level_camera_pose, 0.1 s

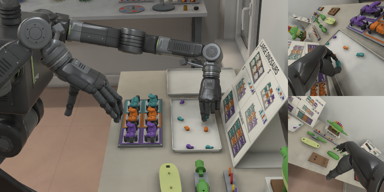R -137 493 890, 0 100 0, 99 0 -12, 96, tips 15 -12 123, 21 106 124, 4 106 125, -13 107 122, -28 104 102. L 185 793 1374, 0 100 0, 21 0 98, 13, tips 15 -26 125, 15 -63 126, 6 -44 71, -10 -41 63, -21 -39 57. Base. Camera 827, -2 46 89, 100 4 0
R466623473500600500599500488096t500500500i500500500m500500500r500500500l500500500 L546698593500600500521500598013t500500500i500500500m500500500r500500500l500500500 B500500500

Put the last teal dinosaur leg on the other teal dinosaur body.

L546696594500600500521500598000t500496499i500504499
